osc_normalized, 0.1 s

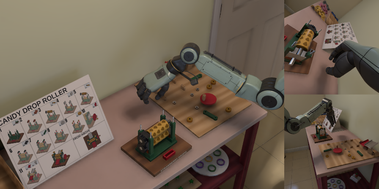R 677 293 165, 28 -6 -96, 41 91 6, 31, tips 20 31 148, 27 81 150, 5 81 150, -16 82 145. Base. Camera -197 1321 1358, 51 -56 -66, -74 -67 0

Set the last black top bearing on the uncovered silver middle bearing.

[0.080, -0.116, -0.045, -0.009, -0.031, -0.072, 0.46, 0.000, 0.000, 0.000, 0.000, 0.000, 0.000, 0.000, 0.000, 0.000, 0.000, 0.000, 0.000, 0.000, 0.000, 0.000]
